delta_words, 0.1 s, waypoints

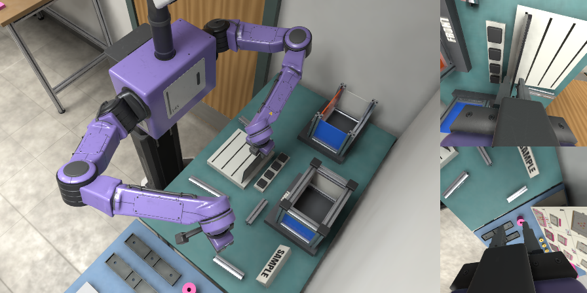R -2 941 287, 1 100 0, 54 0 -84, 38. L 169 1124 688, 15 97 18, -77 0 63, 18. Base. Camera 1239, 1 84 54, 100 -1 0

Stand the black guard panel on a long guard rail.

R tipaway 0 L right 0 cw 1 close 18 B500500500
